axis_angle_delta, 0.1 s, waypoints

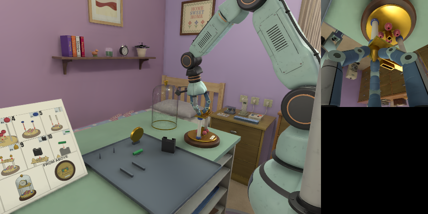R 419 -119 1022, -18 -17 -97, 30 -95 11, 17, tips 0 -17 146, 11 10 145, -15 10 146. Base. Camera -68 681 1298, 66 -70 -27, -72 -69 3

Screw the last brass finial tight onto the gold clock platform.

position: 0.0 0.0 -0.2; rotation: -0.24 -0.61 -0.75 0.3; gripper: 3.2; thumb: 0.0 -0.8 0.1; index: 1.1 0.3 0.1; middle: -0.7 0.3 0.0
base: 0.1 0.0 0.1
